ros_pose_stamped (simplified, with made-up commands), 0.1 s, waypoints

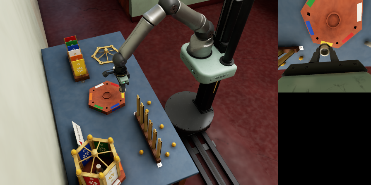R 597 89 103, -1 0 -100, 4 -100 0, 31. Camera 852 1023 1202, -23 -60 -76, -93 36 0
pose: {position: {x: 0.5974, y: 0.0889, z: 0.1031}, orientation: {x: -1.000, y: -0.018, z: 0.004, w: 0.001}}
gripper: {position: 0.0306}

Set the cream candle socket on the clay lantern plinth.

pose: {position: {x: 0.6534, y: 0.0650, z: 0.0941}, orientation: {x: -1.000, y: 0.000, z: 0.000, w: 0.000}}
gripper: {position: 0.0206}
